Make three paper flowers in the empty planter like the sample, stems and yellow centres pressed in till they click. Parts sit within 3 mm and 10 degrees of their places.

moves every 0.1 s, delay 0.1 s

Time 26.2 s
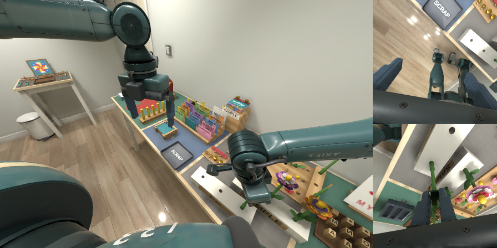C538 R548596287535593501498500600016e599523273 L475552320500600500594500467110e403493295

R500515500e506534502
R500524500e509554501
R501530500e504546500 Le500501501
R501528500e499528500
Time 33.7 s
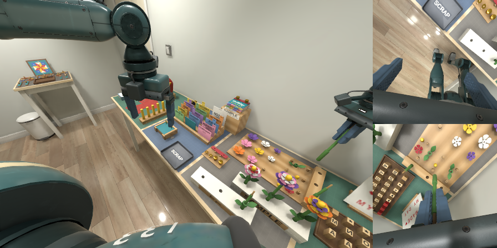C538 R622570319501600500493500600007e624528245 L475552320500600500594500467110e403494295

R446484493499498501500e497489502
R446487493500498501500
R445490493500498501500
R445492493
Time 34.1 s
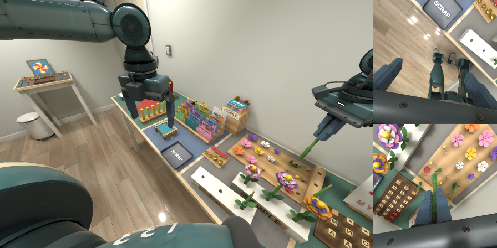C538 R599564316500600500491500600007e623524246 L475552320500600500594500467110e403494295

R445494493500498500500
R444497493
R444500493499498501500
R445504493499498501500
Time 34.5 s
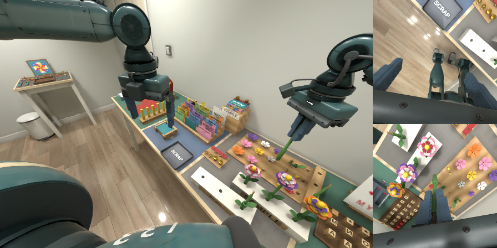C538 R575562312501600500488500599007e619522252 L475552320500600500594500467110e403494295

R446508492500498500500
R447514492500498500500
R449520493500498501500e479500523
R454528494500498501500
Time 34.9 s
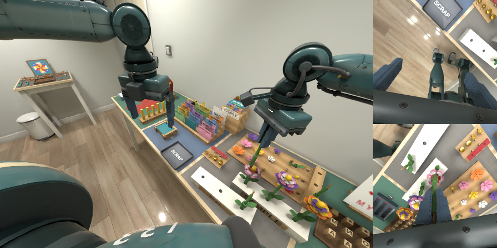C538 R552566309501600500485500599007e611521262 L475552320500600500594500467110e403494295

R460535495500498500500
R470543496500498500500
R480546497500498501500
R489540498
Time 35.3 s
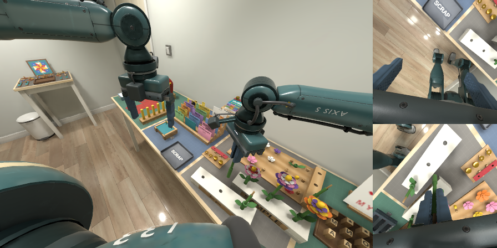C538 R536582307500600499482501598007e603525271 L475552320500600500594500467110e403494295

R495530499
R499516500
hold
hold
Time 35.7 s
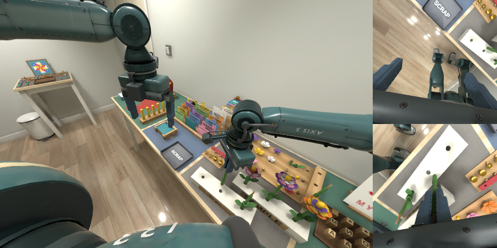C538 R534593307500600500482500598007e601532273 L475552320500600500594500467110e403494295

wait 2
R499501497
R498503493
R497505491
R497506491
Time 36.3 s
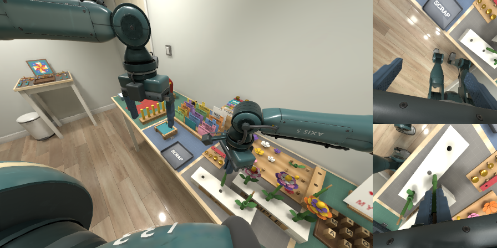C538 R534593305500600500482500598007e601532273 L475552320500600500594500467110e403494295

R497506493
R498506495
R499504498
R500502500
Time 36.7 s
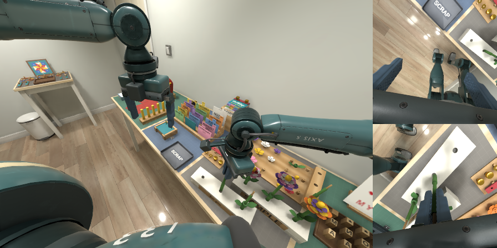C538 R533596302500600500482500598007e601534273 L475552320500600500594500467110e403494295

R500504500
R500507500
R500508500
R500508500
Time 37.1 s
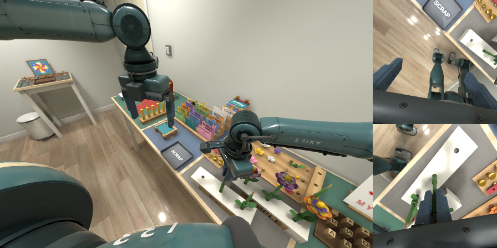C538 R533598302500600499482501598007e601535273 L475552320500600500594500467110e403494295

R500505500
R500502500
hold
hold
R500505500
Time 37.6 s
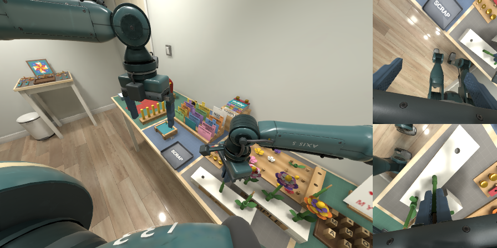C538 R533600302500600500482500598007e601536273 L475552320500600500594500467110e403494295

R500510500
R500511500
R500510500
R500512500
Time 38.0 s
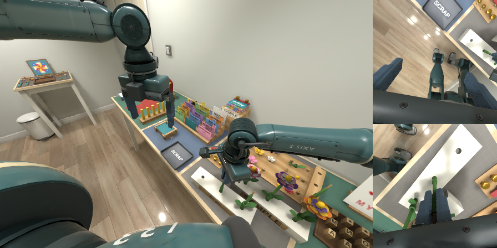C538 R533603302500600499482501598007e601537273 L475552320500600500594500467110e403494295

R501515500
R501516501500500500500
R501516501
hold
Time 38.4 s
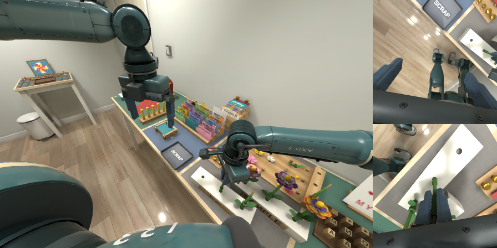C538 R533605302500600500482500598008e601538274 L475552320500600500594500467110e403494295

R501511501
R501505501
R501501501
R501499501
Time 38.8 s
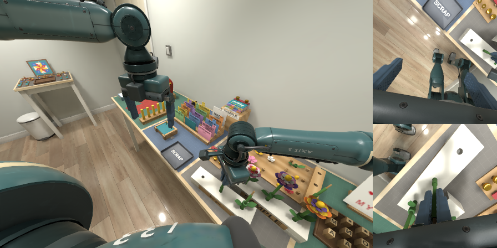C538 R532605302500600500482500598007e601539273 L475552320500600500595500467110e403494295

hold
hold
R500498501500500499509
R500497501
R500495501
